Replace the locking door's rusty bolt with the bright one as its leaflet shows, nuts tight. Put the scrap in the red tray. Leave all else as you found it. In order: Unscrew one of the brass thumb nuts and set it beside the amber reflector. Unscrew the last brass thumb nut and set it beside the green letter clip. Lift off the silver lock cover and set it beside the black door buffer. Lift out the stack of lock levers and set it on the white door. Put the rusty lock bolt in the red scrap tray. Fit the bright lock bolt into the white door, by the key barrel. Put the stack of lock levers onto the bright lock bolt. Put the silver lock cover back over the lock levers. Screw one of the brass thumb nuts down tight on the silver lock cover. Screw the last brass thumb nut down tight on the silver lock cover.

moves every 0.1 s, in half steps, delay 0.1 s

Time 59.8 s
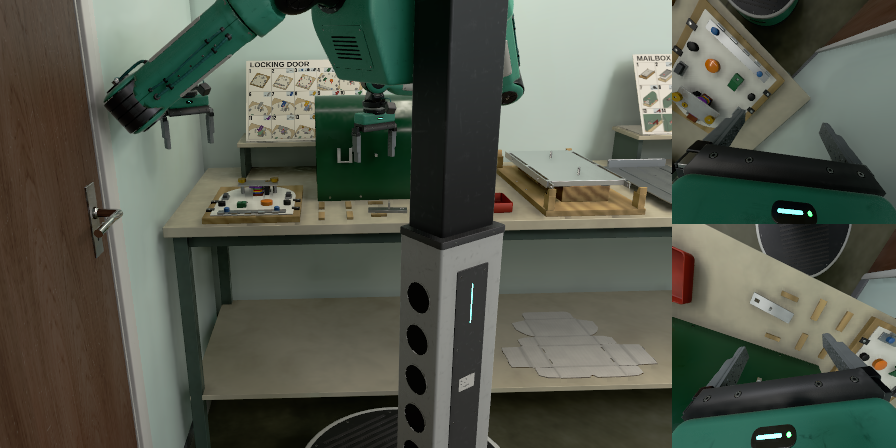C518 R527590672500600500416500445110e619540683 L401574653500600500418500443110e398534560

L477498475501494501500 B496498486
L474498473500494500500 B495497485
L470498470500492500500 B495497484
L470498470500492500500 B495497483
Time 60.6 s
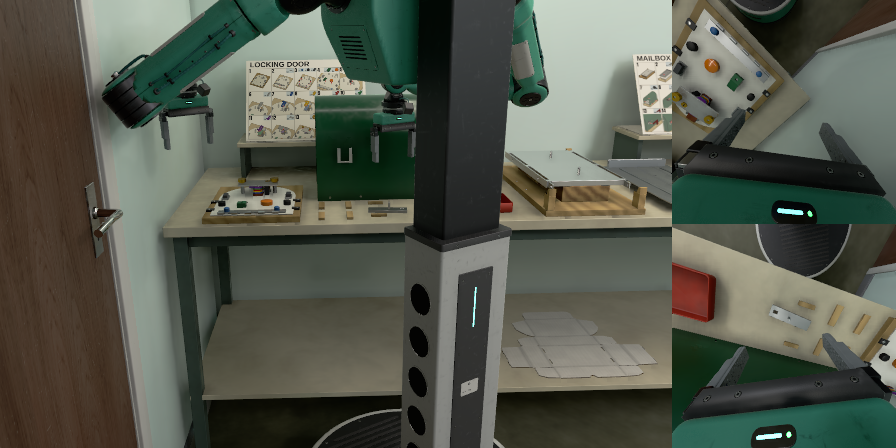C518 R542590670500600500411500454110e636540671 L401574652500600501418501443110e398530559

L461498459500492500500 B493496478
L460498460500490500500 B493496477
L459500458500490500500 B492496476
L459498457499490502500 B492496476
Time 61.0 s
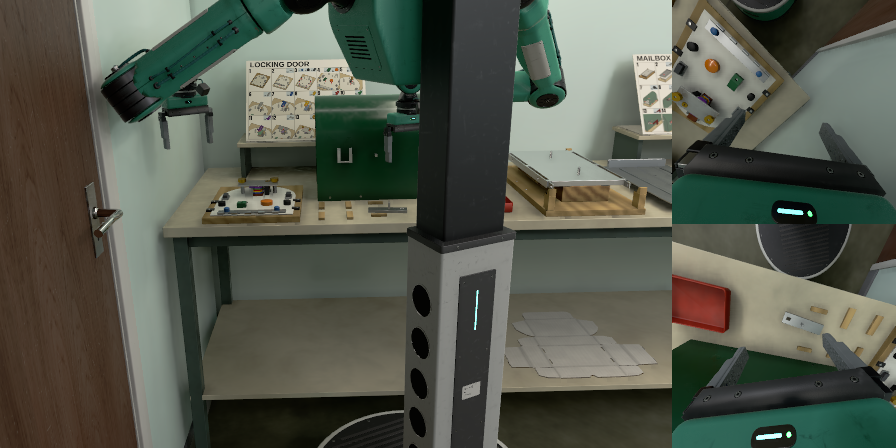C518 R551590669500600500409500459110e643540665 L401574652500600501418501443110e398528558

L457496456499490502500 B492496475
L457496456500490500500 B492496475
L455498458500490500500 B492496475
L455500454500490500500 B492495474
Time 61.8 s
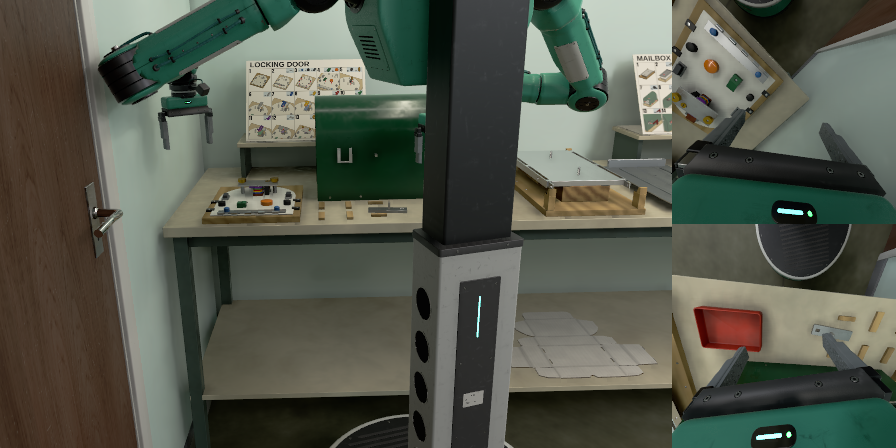C518 R572590662500600500404500473110e663540645 L401574652500600501418501443110e398519558

L456498457500490500500 B492496475
L456498456500490500500 B492496475
L459498458501490503500 B492496476
L461498458499490502500 B493496477
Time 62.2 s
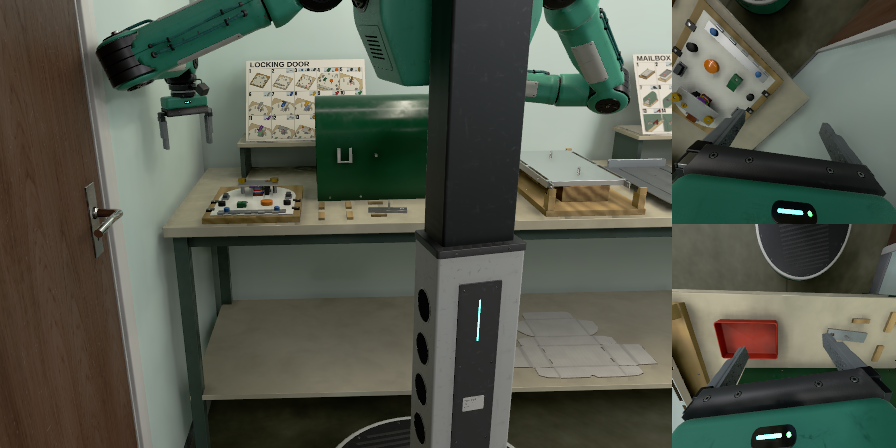C518 R582590657500600500402500480110e672540634 L401574652501600501418501443110e397512558

L462496459500490500500 B493496477
L461496462500490500500 B493496478
L462498463500492500500 B493496479
L466498463500492500500 B494496480
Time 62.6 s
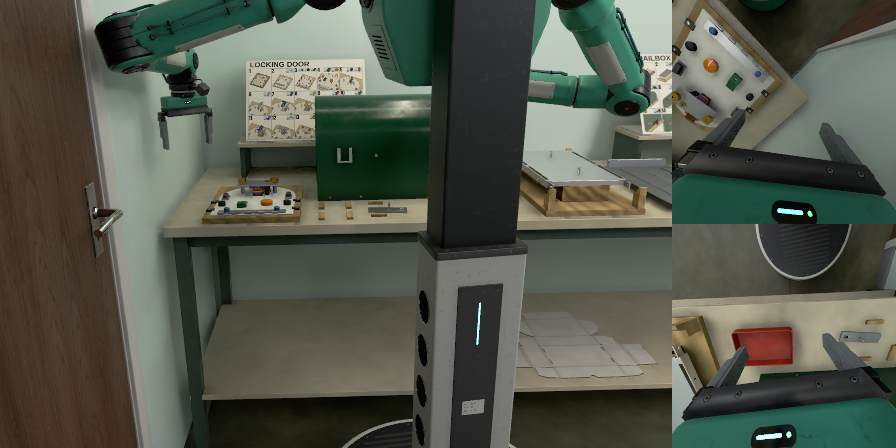C518 R591590653500600500401500486110e679540624 L401574651500600501418500443110e397504559

L467498464500492500500 B494497480
L470496468500492500500 B494497482
L472496469500494500500 B494497483
L475496470500494500500 B495497485
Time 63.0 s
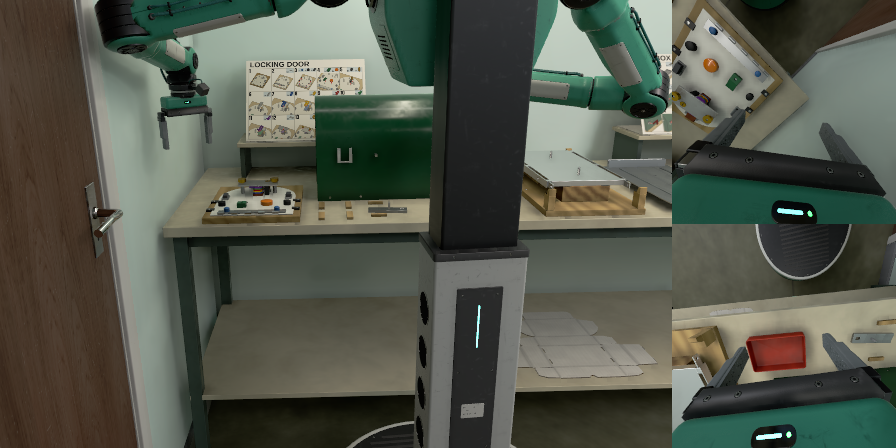C518 R599590648500600500400500493110e686540612 L401574651500600501418501443110e397492561

L476496473500494500500 B496498486
L477496478500494500500 B496498487
L480498481 B496498488
L484498480500496502500 B497498489
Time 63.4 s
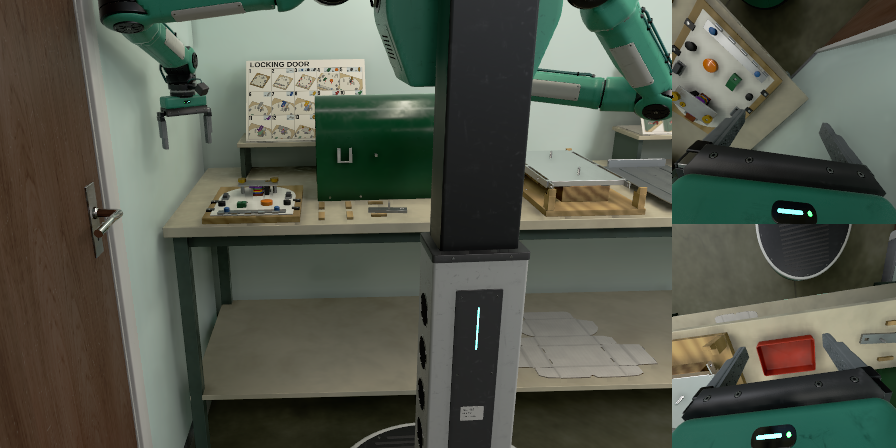C518 R604590645500600500400500496110e688540607 L400574651500600500418501443110e398485564

L488496481502496502500 B498498491
L489496485502496500500 B498498493
L492496490 B498499495
L494496491 B498500496
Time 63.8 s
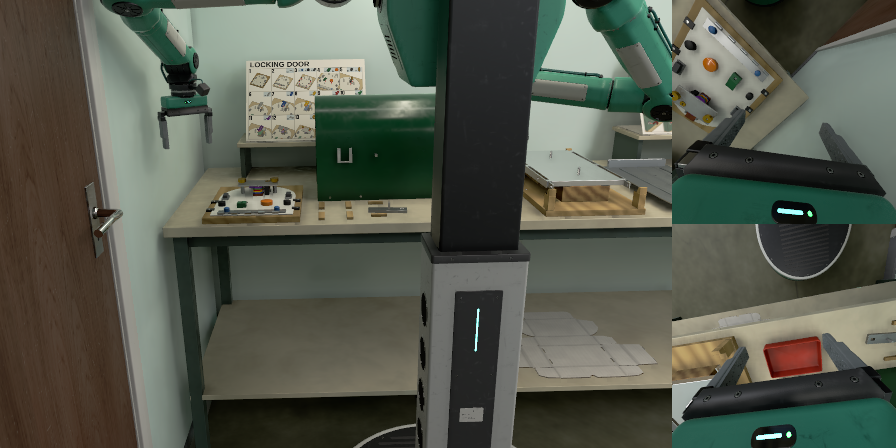C518 R607590642500600500400500499110e691540602 L401574651500600501418500443110e399477567

hold
L499498494
hold
hold
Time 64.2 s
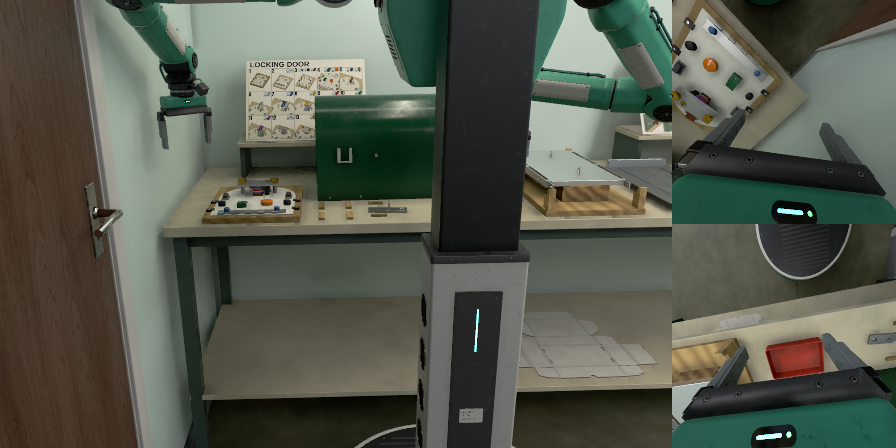C518 R608590641500600500400500500110e691540601 L400574651500600501418501443110e399475568

hold
hold
hold
R511504484506500501500 L511504506500520500496
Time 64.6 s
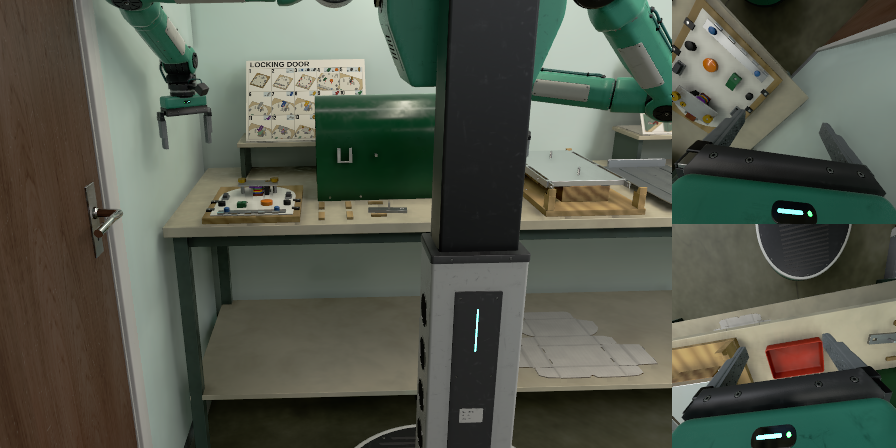C518 R608590642500600500400500500110e691540601 L401574651500600501418501443110e399475568

R524510470512500500500 L525510519500544500488
R544518452518500500500 L540520534500572500500
R557524440525500499500 L550524546500594500492
R564530431529500499500 L559530554500608500500
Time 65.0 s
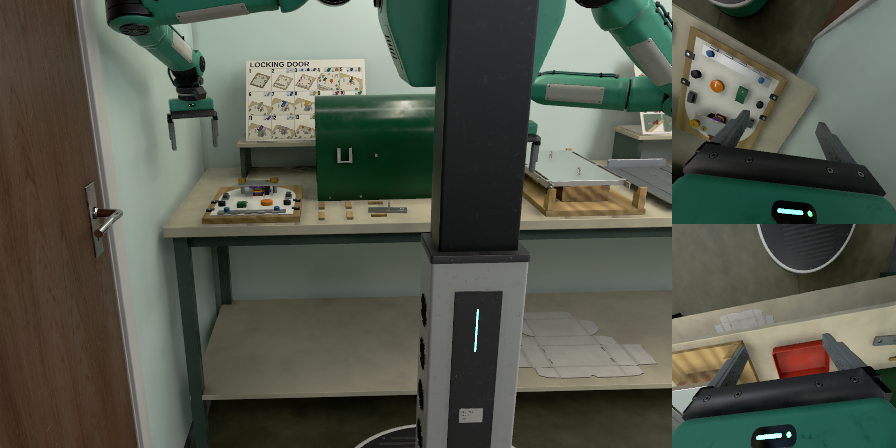C518 R616593633500599512400501500110e700535589 L407578658501600501401501487090e401494569

R567530427531500500500 L560530557500614500491
R569530426531500500500 L560534557500616502500
R569528428533500500500 L558532558502616500491
R567528426533500500500 L558532558502616500500
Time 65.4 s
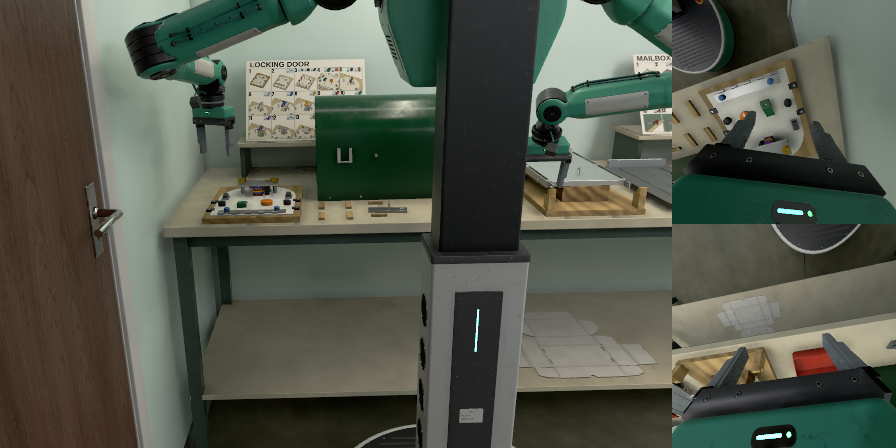C518 R627599620500595531400501500110e710525575 L418584669501600500417501556072e405509576

R565526425531500500500 L558532556502614500492
R565526427531500500500 L558532558502616500500
R562522435529500499500 L556532558502616500491
R547516446522500500500 L558532558502616500500
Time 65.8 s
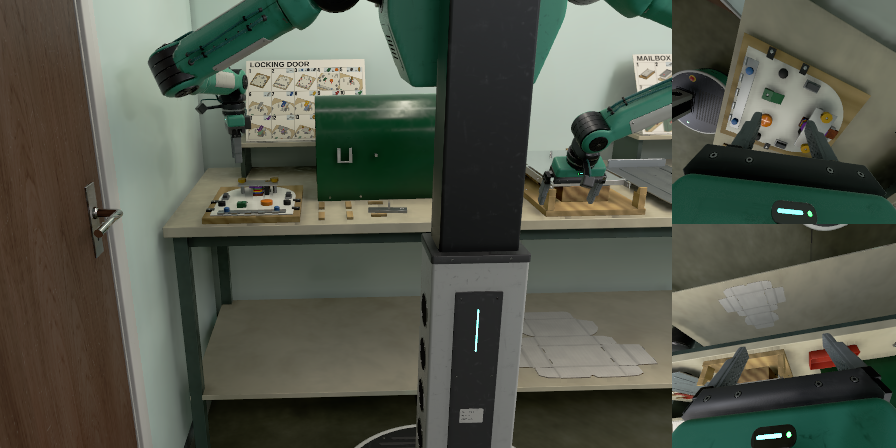C518 R642605603500585553400500500110e718508560 L431592683501600500497500600055e415522592

R532510463516498501500 L556532556502614502492
R516506481 L556532558502614502500
L556530558500614500491
L556530556500614500500
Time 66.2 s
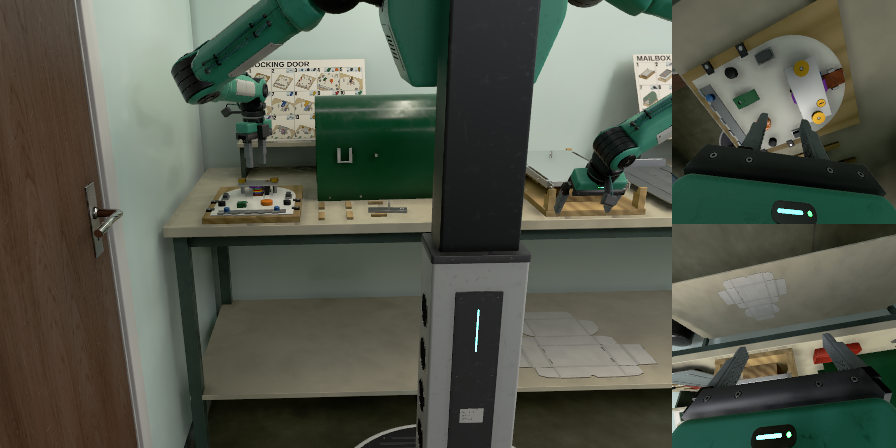C518 R646606598499581559400500499110e719505558 L442598694500600500564500577038e421526602

L551528553502606500497
L541522541502586500500
L527514528502560498500
L514506513502532498500
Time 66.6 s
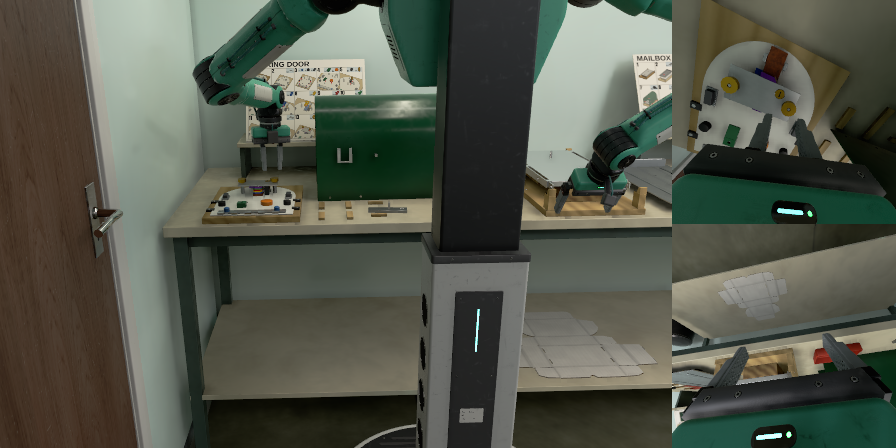C518 R647606599499581559400500499110e719505558 L452604705500600500599500514035e431528616

hold
hold
hold
hold
hold
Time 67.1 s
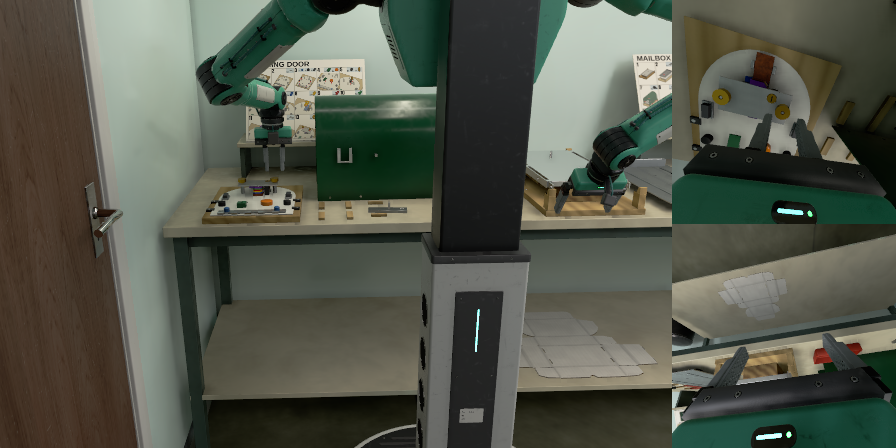C518 R647606599499581559400500499110e719505558 L453605705500600501600500510035e432528616

L501496496
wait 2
L498498498
hold
L498504500
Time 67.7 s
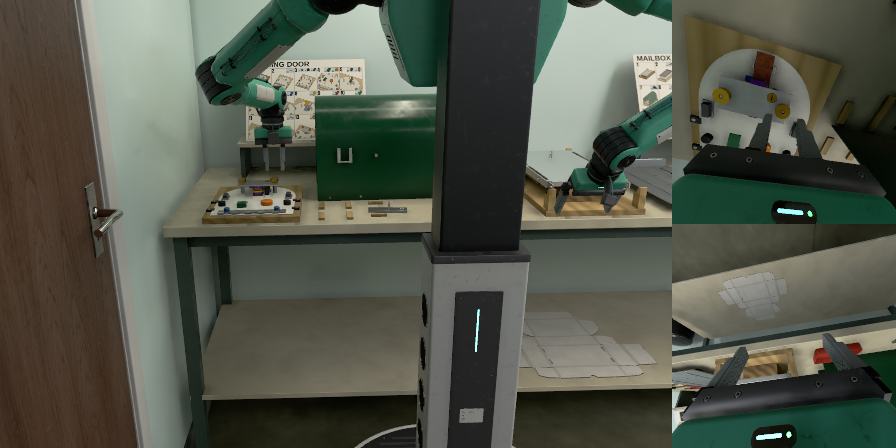C518 R647606599499581559400500499110e719505558 L453604705500600501600500510035e432528616

L498512500
L498520502
L496524501500500502500
L496528501
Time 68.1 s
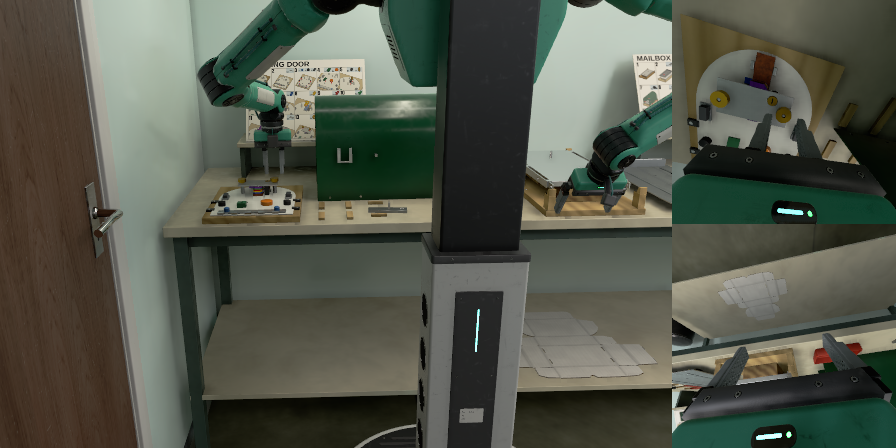C518 R647606599499581559400500499110e719505558 L452608705500600501600500510035e433529617

L498528500
L500522498
L500510498
L500504498
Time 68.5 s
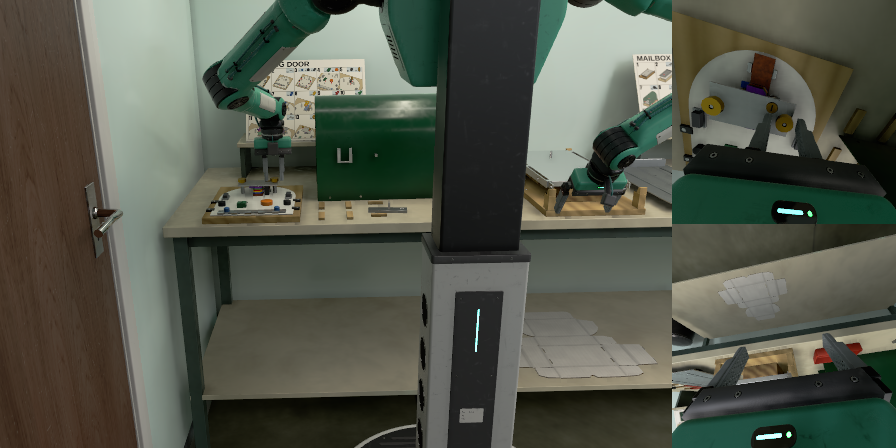C518 R647606599499581559400500499110e719505558 L452613706500600500600500510035e435531618

hold
hold
L500498498500500500479
hold
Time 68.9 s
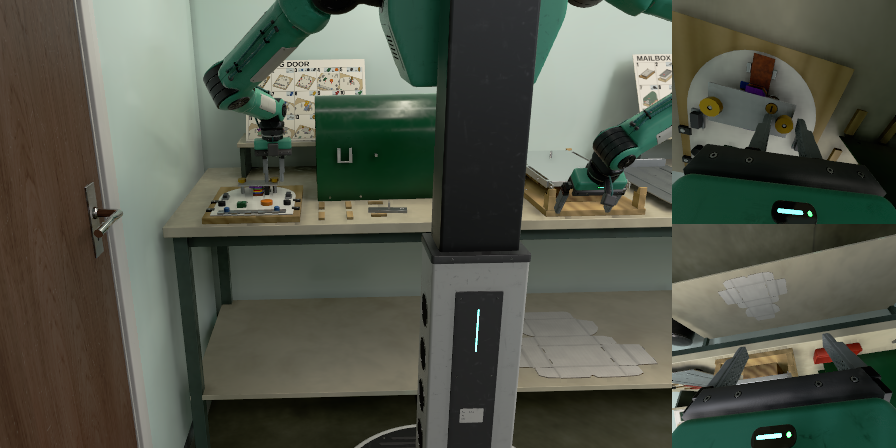C518 R647606599499581559400500499110e719505558 L452613706500600500600500510033e436531618

hold
hold
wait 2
L498496498500452500500
L498496498500404500500
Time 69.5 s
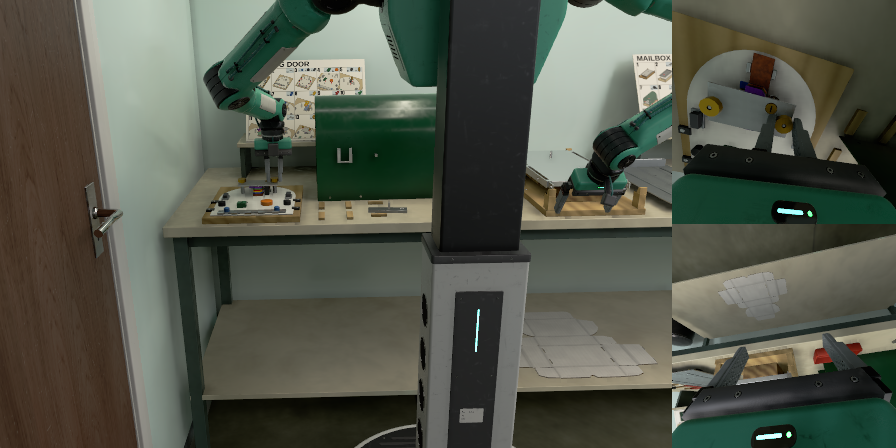C518 R647606599499581559400500499110e719505558 L452613706500600500599500512025e436531618

L498496498500382500500e509510498
L500496498500382500500
L500496498502382500500
L500496498502382500500
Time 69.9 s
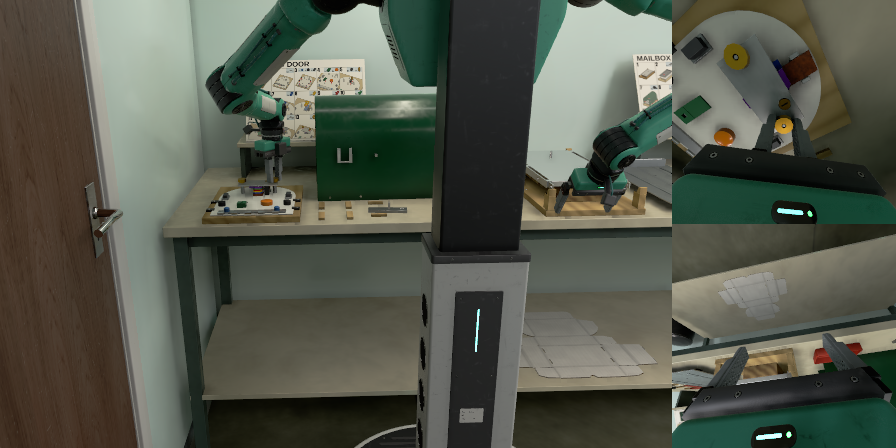C518 R647606599499581559400500499110e719505558 L452613706500600500548500588025e437534616

L500496498500380500500
L500496498500380500500
L500498498500382500500
L502498498500382500500
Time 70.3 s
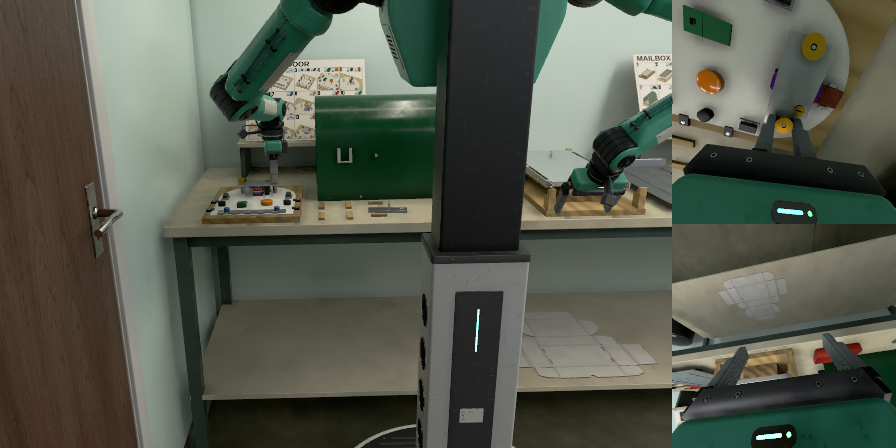C518 R647606599499581559400500499110e719505558 L452613706500600500465500594025e440539615

L502498498500382500500
L502498498500380500500
L502498500500382500500
L502498500500382502500
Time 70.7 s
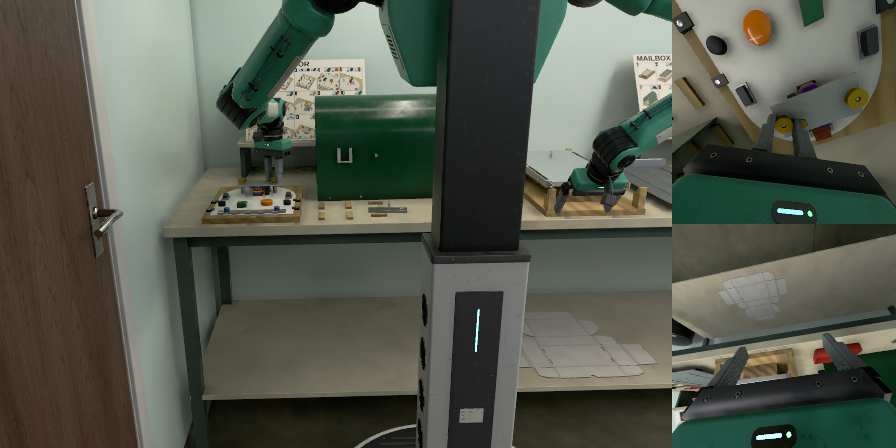C518 R646606599499581559400500499110e719505558 L452613706500600500410500545025e443542614

L502498500502380502500
L502498500502380500500
L502498500502382500500
L502498500502382500500
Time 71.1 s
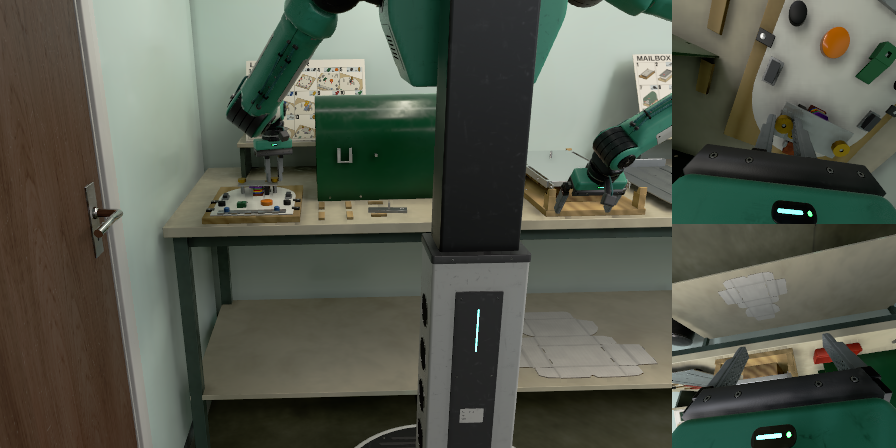C518 R647606599499581559400500499110e719505558 L452613706500600500413500451025e450548613

L502498500502382500500e526518501
L502498500502382500500
L502496500500382500500
L502496500500382500500
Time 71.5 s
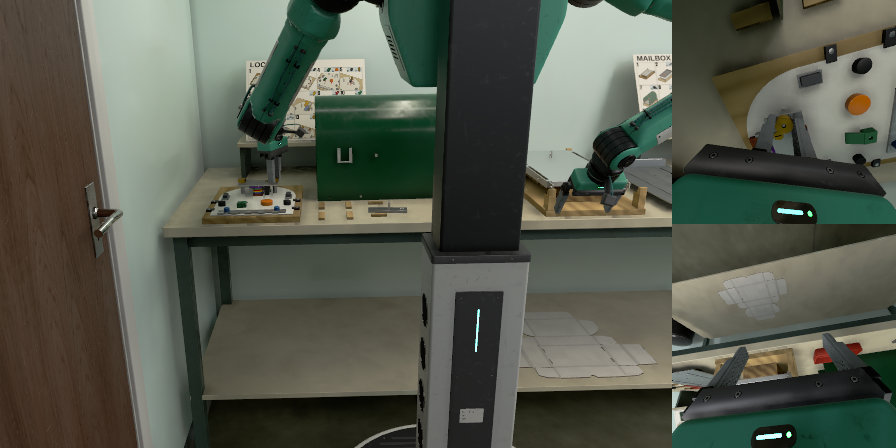C518 R646606599499581559400500499110e719505558 L452613706500600500479500402025e456552613

L502496500500380500500
L504496501502382500500
L504496501502382502500
L504496501500390500510
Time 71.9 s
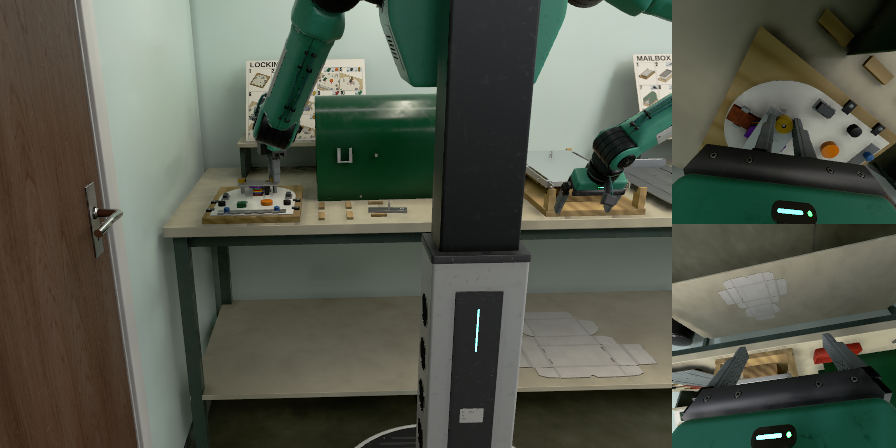C518 R646606599499581559400500499110e719505558 L451613706500600500552500414025e463555613

L504496499500430500508
L502498498502472500500
hold
L498500498500508500500
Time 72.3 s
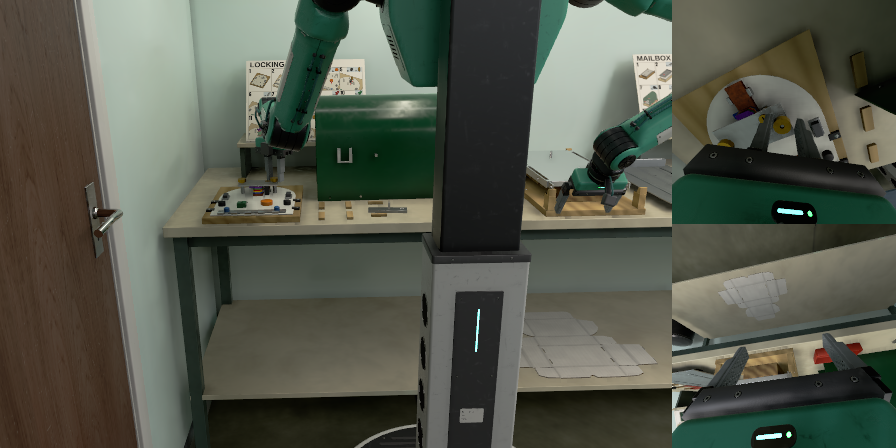C518 R647606599499581559400500499110e719505558 L452613706500600500583500444033e469557614

L498498500500548500500e475490501
L498498500500592500500
L496498497500616500500
L499498496500618498500
